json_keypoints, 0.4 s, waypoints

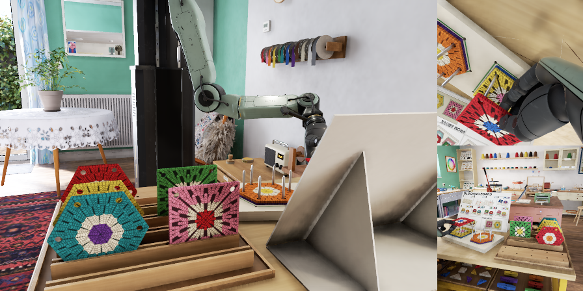R 598 203 103, 91 -42 -1, 0 0 -100, 1, tips 19 45 148, 30 66 150, 9 66 150, -13 51 68. Camera 1164 -453 304, -85 48 -20, 49 87 2
{"arm": {"points": [489.0, 253.3, 103.6, 597.8, 202.6, 113.6, 597.7, 202.7, 92.4], "thumb": [19.2, 45.3, 148.3], "index": [30.3, 65.6, 150.0], "middle": [8.5, 65.5, 149.7], "ring": [-13.3, 50.8, 67.7]}}

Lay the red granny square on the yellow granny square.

{"arm": {"points": [492.3, 252.5, 97.1, 600.8, 200.7, 104.1, 600.3, 200.9, 84.1], "thumb": [20.7, 57.3, 144.3], "index": [29.9, 60.0, 148.1], "middle": [7.6, 59.5, 146.6]}}
